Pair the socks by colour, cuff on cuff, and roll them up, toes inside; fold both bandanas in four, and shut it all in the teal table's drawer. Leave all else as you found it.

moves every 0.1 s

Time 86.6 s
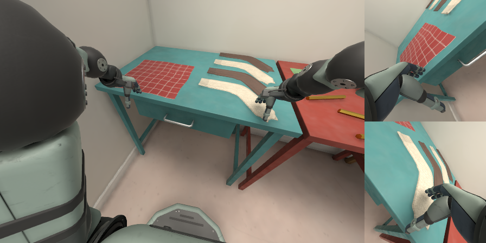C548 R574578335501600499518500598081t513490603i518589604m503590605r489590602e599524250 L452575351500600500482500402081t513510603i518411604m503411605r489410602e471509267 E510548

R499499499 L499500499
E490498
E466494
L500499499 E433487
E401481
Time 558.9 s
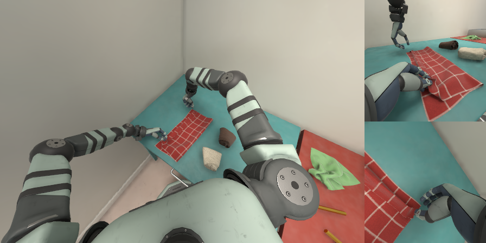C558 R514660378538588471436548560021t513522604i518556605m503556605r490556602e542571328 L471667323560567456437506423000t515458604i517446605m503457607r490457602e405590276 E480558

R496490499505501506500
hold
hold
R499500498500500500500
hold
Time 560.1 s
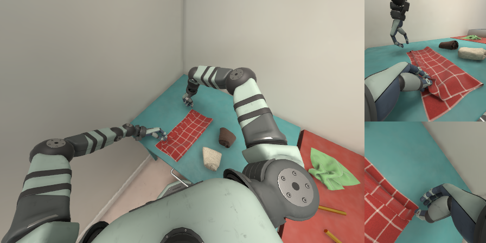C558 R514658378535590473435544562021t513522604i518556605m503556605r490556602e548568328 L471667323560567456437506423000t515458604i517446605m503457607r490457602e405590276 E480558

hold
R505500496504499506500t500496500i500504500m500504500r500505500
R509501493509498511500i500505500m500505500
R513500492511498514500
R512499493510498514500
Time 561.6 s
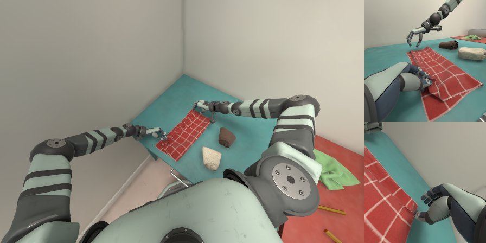C558 R525662370470593522426463556030t512519604i518561605m503561605r490561602e596580310 L471667323560567456437506423000t515458604i517446605m503457607r490457602e405590276 E480558

R502508498509500511500
R502509497509500511500
R501509497508500511500
R501508497508500511500
R501504497
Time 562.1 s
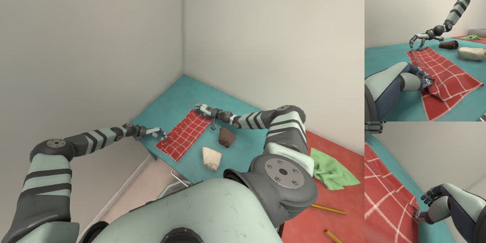C558 R526667369453581535435442549030t512519604i518561605m503561605r490561602e594591309 L471667323560567456437506423000t515458604i517446605m503457607r490457602e405590276 E480558

R500500498502500502500
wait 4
R499499499
hold
R499498499
hold
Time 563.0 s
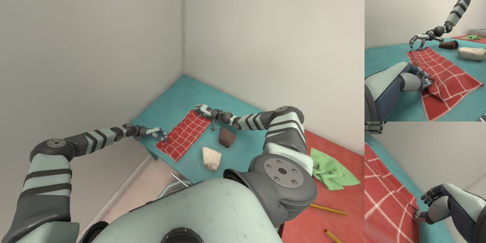C558 R525667370453581535436441548030t512519604i518561605m503561605r490561602e594592309 L471667323560567456437506423000t515458604i517446605m503457607r490457602e405590276 E480558

R499499499
hold
R499499500
R499500503
R499500504
R499500504501500501500
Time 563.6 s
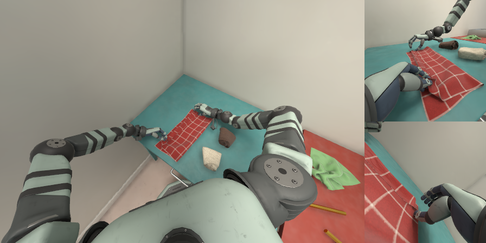C558 R525667371452580535436441548030t512519604i518561605m503561605r490561602e593593309 L471667323560567456437506423000t515458604i517446605m503457607r490457602e405590276 E480558

R498500504
R496499504
R494498503e497504501
R494498503
R496499502
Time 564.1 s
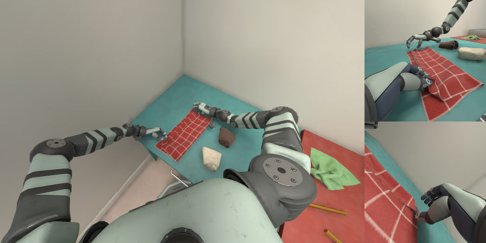C558 R523667374452580536436440548030t512519604i518561605m503561605r490561602e591595310 L471666323560567456437506423000t515458604i517446605m503457607r490457602e405590276 E480558

R495499502
R495499502
R495499502
R495499502
hold
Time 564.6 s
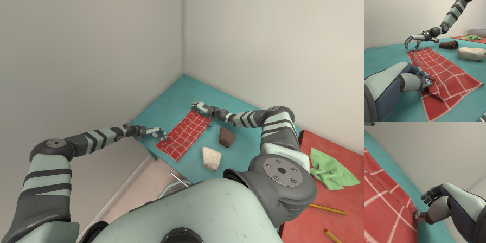C558 R521667375452580536436440548030t512519604i518561605m503561605r490561602e590595311 L471666323560567456437506423000t515458604i517446605m503457607r490457602e405590276 E480558

hold
hold
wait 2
R499499500496500495500
R498500501492500490500
R497500502491500488500
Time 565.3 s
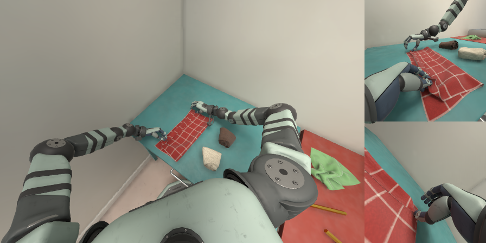C558 R520668376458585531432448551030t512519604i518561605m503561605r490561602e590592312 L471666323560567456437506423000t515458604i517446605m503457607r490457602e405590276 E480558

R497500502492500488500
R497500501492499489500
R497500501491500488500
R497500502491500488500
R497500502491500488500
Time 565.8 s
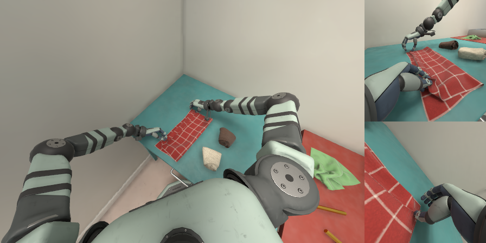C558 R520669377478596516423473557030t512519604i518561605m503561605r490561602e586583317 L471666323560567456437506423000t515458604i517446605m503457607r490457602e405590276 E480558

R497500501491500488500
R497500502492500489500
R498500501495500493500
R499499499
hold
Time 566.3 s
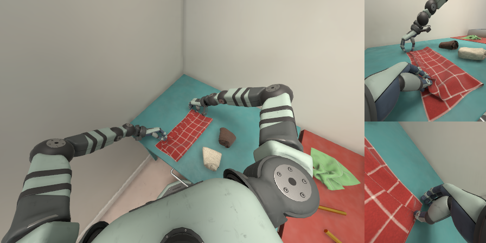C558 R520670377493600505420492559030t512519604i518561605m503561605r490561602e580578321 L471666323560567456437506423000t515458604i517446605m503457607r490457602e405590276 E480558

hold
R501499499500500499500t500501500i500498500m500498500r500498500
R501500498t500504500i500495500m500495500r500494500
R501499498500501499500
R502499497i500495500m500495500r500494500
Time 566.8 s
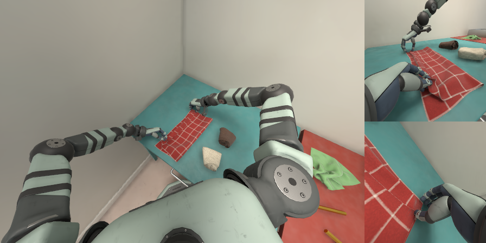C558 R520670377494600504420493560023t513521604i518557605m503557605r490557603e580578321 L471666323560567456437506423000t515458604i517446605m503457607r490457602e405590276 E480558

Rt500503500i500495500m500495500r500494500
R502499498t500503500i500495500m500495500r500494500
R501499497i500495500m500495500r500494500
R501499497t500503500i500495500m500495500r500494500
R501499497t500503500i500495500m500495500r500494500
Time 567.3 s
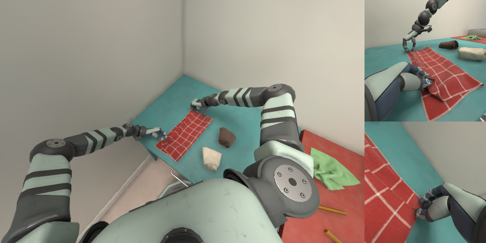C558 R521670376494600505420493560014t513524604i518551605m503551605r490549603e581578320 L471666323560567456437506423000t515458604i517446605m503457607r490457602e405590276 E480558

R502499497t500503500i500495500m500495500r500494499
Rt500504500i500494500m500495500r500494499
Rt500504500i500494500m500495500r500494500
Rt500504500i500494499m500495500
Rt500504500i500494498m500495500r500497500
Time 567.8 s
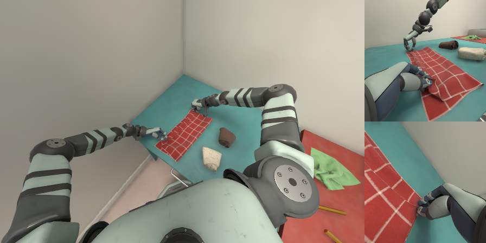C558 R522670376494600505420493560001t513530604i518543606m503543606r490540603e582578320 L471666323560567456437506423000t515458604i517446605m503457607r490457602e405590276 E480558

Rt500504500m500495499
Rt500505500
Rt500506500m500498500
Rt500507500
Rt501508499
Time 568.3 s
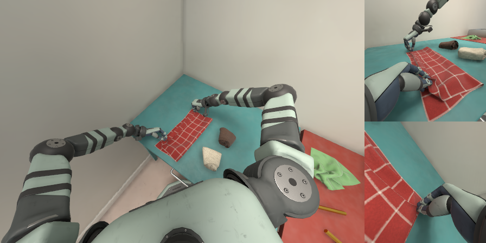C558 R522670376494600505420493560000t512531606i518538604m503539606r490538602e582578320 L471666323560567456437506423000t515458604i517446605m503457607r490457602e405590276 E480558

Rt501510499
Rt502511496i499496498m501497498
Rt502517493i499492496m501495497
Rt503523491i498489495m501494496
Rm501494497
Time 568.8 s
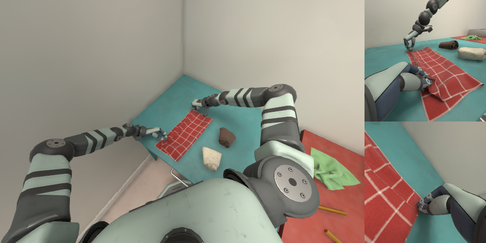C558 R522670376494600505420493560000t511535605i519537604m503538605r490538602e582578320 L471666323560567456437506423000t515458604i517446605m503457607r490457602e405590276 E480558

Ri497492496
hold
hold
Rt502501499i501503501m499502499r500504500
Rt501501499i502504501m498503499
